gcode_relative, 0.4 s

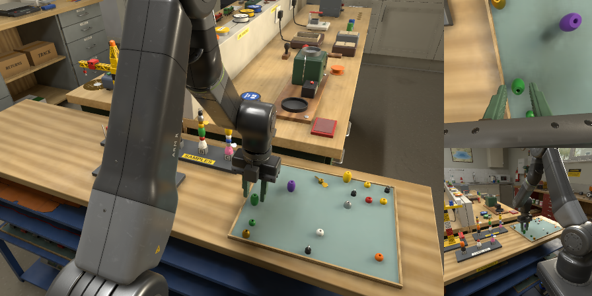R 511 55 45, 0 0 -100, 24 -97 0, 34. Base. Camera -19 -256 624, 64 50 -58, 60 -80 -3

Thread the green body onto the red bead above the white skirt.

G91 G1 X0.1 Y0.0 Z-12.2
